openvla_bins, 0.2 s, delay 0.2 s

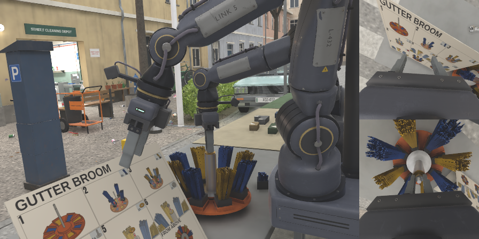R 98 91 983, 6 98 17, 8 17 -98, 18. L -95 71 605, -33 91 23, 16 -18 97, 66. Base. Camera 473, -6 -98 -18

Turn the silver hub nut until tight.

128 128 128 130 132 130 77 128 128 128 128 128 128 153 128 128 128
